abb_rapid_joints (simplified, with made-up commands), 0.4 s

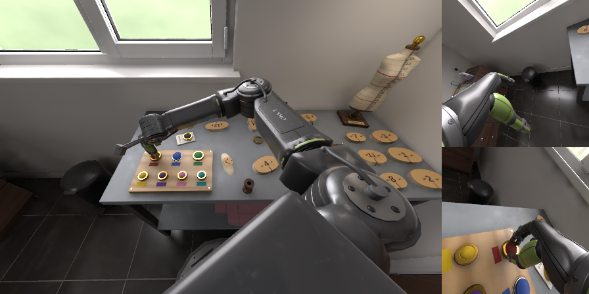R joints 88 25 -100 95 -129 63 -108, 549 -33 45, 0 0 -100, 98 19 0, 23, tips 15 28 125, 24 66 125, 6 66 125, -10 40 66, -22 39 60. L joints 115 76 -70 99 88 -98 22, 424 418 361, 0 0 -100, -100 0 0, 96, tips 15 12 123, 21 -106 124, 4 -106 125, -13 -107 122, -28 -104 102. Torso joints 316. Base. Head -35 49. Camera 86 -43 521, 53 -38 -76, -57 -82 0
T_ROB_R: MoveAbsJ [87.6,24.8,-100.4,95.3,-129.0,63.3,-107.9], v10, fine, tool0;
T_ROB_R: g_MoveTo 23.4;
T_ROB_R: Set_thumb [14.6,27.7,124.5];
T_ROB_R: Set_index [23.8,66.1,125.3];
T_ROB_R: Set_middle [6.2,66.2,125.4];
T_ROB_R: Set_ring [-9.8,40.0,65.9];
T_ROB_R: Set_little [-21.5,39.1,59.7];
T_ROB_L: MoveAbsJ [114.6,76.3,-70.2,99.1,88.3,-98.2,22.3], v10, fine, tool0;
T_ROB_L: g_MoveTo 96.0;
T_ROB_L: Set_thumb [15.0,12.0,123.1];
T_ROB_L: Set_index [21.1,-105.7,124.2];
T_ROB_L: Set_middle [4.0,-106.2,125.3];
T_ROB_L: Set_ring [-12.5,-106.9,121.5];
T_ROB_L: Set_little [-28.1,-104.4,102.2];
Set_torso [316.0];
Set_base [0.0,0.0,0.0];
Set_head [-35.0,49.3];

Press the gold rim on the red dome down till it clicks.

T_ROB_R: MoveAbsJ [86.7,24.6,-100.9,94.7,-130.0,62.5,-107.6], v20, fine, tool0;
T_ROB_R: g_MoveTo 23.9;
T_ROB_R: Set_thumb [14.8,27.5,124.6];
T_ROB_R: Set_index [23.8,66.4,125.7];
T_ROB_R: Set_middle [6.8,66.6,125.8];
T_ROB_R: Set_ring [-9.8,40.0,66.0];
T_ROB_R: Set_little [-20.7,39.0,59.0];
T_ROB_L: MoveAbsJ [114.5,76.2,-70.2,98.9,88.3,-98.1,22.2], v10, fine, tool0;
Set_base [-0.1,-0.1,0.0];
